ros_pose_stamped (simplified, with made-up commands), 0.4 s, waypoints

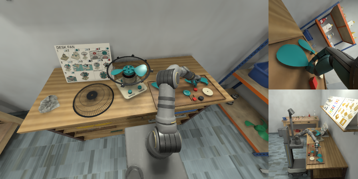R 428 -437 37, -19 -35 -92, 5 -94 35, 4, tips 13 26 104, 14 49 106, 5 37 57. Base. Head -9 53. Camera 13 147 607, 60 -9 -79, -15 -99 0
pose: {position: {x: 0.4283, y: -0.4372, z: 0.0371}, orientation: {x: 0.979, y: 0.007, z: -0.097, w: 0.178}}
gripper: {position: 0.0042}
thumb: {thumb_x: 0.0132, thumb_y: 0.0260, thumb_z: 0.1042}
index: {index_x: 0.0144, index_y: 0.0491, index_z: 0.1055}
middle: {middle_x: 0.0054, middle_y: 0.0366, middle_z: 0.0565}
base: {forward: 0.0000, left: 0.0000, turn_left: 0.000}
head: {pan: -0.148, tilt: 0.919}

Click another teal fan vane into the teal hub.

pose: {position: {x: 0.4363, y: -0.4011, z: 0.0894}, orientation: {x: 0.980, y: 0.007, z: -0.092, w: 0.175}}
gripper: {position: 0.0000}
thumb: {thumb_x: 0.0150, thumb_y: 0.0416, thumb_z: 0.0993}
index: {index_x: 0.0165, index_y: 0.0321, index_z: 0.0985}
middle: {middle_x: 0.0054, middle_y: 0.0366, middle_z: 0.0545}
base: {forward: 0.0002, left: 0.0010, turn_left: 0.000}
head: {pan: -0.156, tilt: 0.911}
